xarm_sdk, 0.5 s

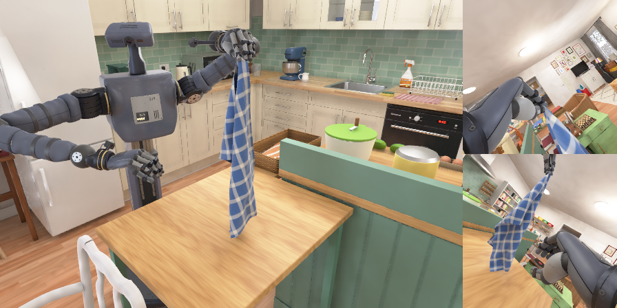R 549 -124 247, 43 57 -71, 47 53 71, 30, tips 15 24 124, 21 69 126, 4 69 125, -12 70 122, -28 71 109. L 625 144 581, 78 -14 -61, -61 7 -79, 0, tips 12 -43 124, 23 -48 125, 4 -50 126, -13 -47 121, -28 -49 109. Base. Camera 1395 -362 679, -78 48 -40, 53 85 -2
right.set_servo_cartesian([548.7, -124.0, 246.9, 134.9, -2.2, 140.8])
right.set_gripper_position(266)
right.move_thumb(15.1, 24.3, 124.1)
right.move_index(21.0, 69.3, 125.6)
right.move_middle(3.9, 69.3, 125.0)
right.move_ring(-12.2, 69.7, 121.9)
right.move_little(-27.8, 71.5, 109.1)
left.set_servo_cartesian([624.9, 143.7, 580.7, -127.6, -1.8, -98.6])
left.set_gripper_position(0)
left.move_thumb(11.9, -42.6, 124.5)
left.move_index(22.8, -48.2, 125.0)
left.move_middle(4.4, -50.5, 125.5)
left.move_ring(-12.8, -46.7, 121.4)
left.move_little(-28.0, -49.1, 109.3)
base.move(0.0, 0.0, 0.0)

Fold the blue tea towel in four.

right.set_servo_cartesian([548.7, -124.1, 246.8, 134.9, -2.2, 140.8])
right.move_thumb(15.3, 24.2, 124.0)
right.move_little(-27.7, 71.7, 109.1)
left.set_servo_cartesian([624.8, 143.7, 580.8, -127.6, -1.8, -98.6])
left.move_thumb(19.0, -72.5, 110.0)
left.move_index(18.7, -32.8, 117.5)
left.move_middle(4.7, -42.1, 121.4)
left.move_ring(-12.8, -47.1, 121.6)
left.move_little(-27.9, -49.8, 109.3)
